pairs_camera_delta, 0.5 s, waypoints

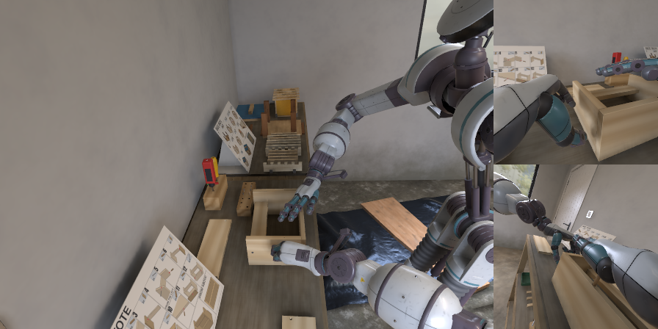R 211 210 1157, -9 100 3, -67 -4 -74, 35, tips 74 127 92, 38 177 120, 6 189 125. L 133 304 1053, -12 39 91, 96 26 2, 41, tips 21 -15 153, 21 -100 155, 9 -54 93. Base. Camera 1704, -9 -87 -49

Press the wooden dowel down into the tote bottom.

R: position x=+2 y=+16 z=+9 rotation rx=+0.0 ry=+0.0 rz=+0.1 grip=+1 thumb thumb_x=+0 thumb_y=+0 thumb_z=+0 index index_x=+0 index_y=+0 index_z=+0 middle middle_x=+1 middle_y=+0 middle_z=+1 | L: position x=+0 y=+0 z=+0 grip=-1 thumb thumb_x=+0 thumb_y=-1 thumb_z=+0 index index_x=+0 index_y=+0 index_z=+0 middle middle_x=+0 middle_y=+0 middle_z=+0 | base forward=+0 left=+0 turn_left=+0.0
